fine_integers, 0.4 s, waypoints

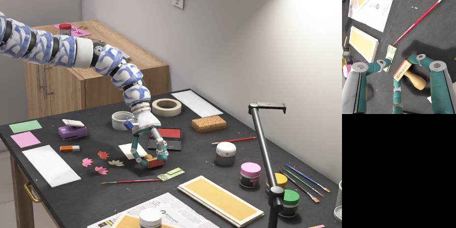R 689 -465 34, 0 -63 -77, 0 77 -63, 52, tips 0 -29 144, 33 14 146, -34 14 146. Camera -81 -1808 910, 47 77 -42, 86 -51 4
68915,-46507,3434,-4,-29536,10555,5179,0,-2910,14407,3334,1383,14571,-3372,1394,14551

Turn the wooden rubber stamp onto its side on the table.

68993,-46575,3184,-25,-29031,11962,7634,0,-4936,14629,4356,2237,14681,-4283,2264,14660
